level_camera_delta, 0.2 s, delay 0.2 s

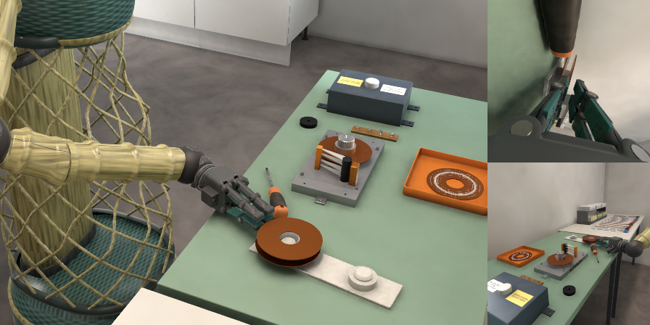R 57 836 1094, 68 5 -73, 3 -100 -4, 12. Camera 1701, 2 54 84, 100 -3 0

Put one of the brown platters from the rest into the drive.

R511499488500500500500
